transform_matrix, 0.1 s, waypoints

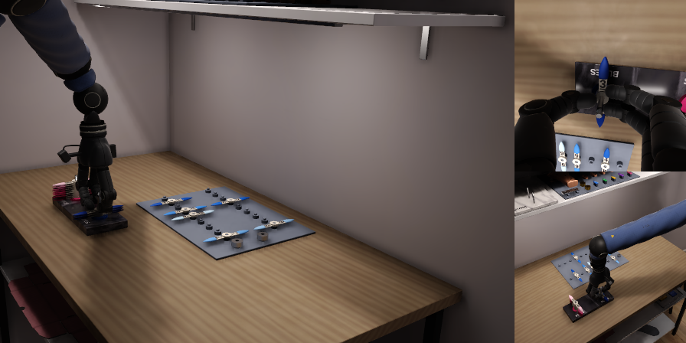R 536 -596 41, -5 -6 -100, 60 80 -8, 10, tips 0 -17 158, 15 16 160, -15 15 160. Base. Camera -592 -1293 534, 92 26 -29, 28 -96 3
matrix: -0.800 0.598 -0.052 0.536 0.601 0.797 -0.064 -0.596 0.003 -0.083 -0.997 0.041; gripper: 0.010; thumb: 0.000 -0.017 0.158; index: 0.015 0.016 0.160; middle: -0.015 0.015 0.160
base: 0.000 0.000 0.000

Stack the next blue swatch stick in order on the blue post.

matrix: -0.799 0.599 -0.053 0.537 0.601 0.797 -0.064 -0.596 0.003 -0.083 -0.997 0.081; gripper: 0.021; thumb: 0.000 -0.022 0.158; index: 0.015 0.021 0.160; middle: -0.015 0.021 0.160
